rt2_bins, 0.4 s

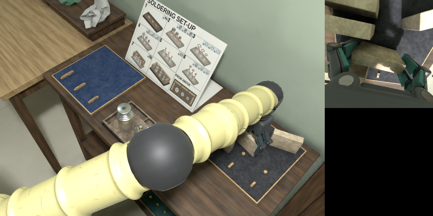R 831 -594 70, 0 0 -100, -30 -95 0, 100. Camera 199 -687 977, 49 36 -79, 60 -80 0

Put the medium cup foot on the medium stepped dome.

0 125 117 127 128 128 128 50
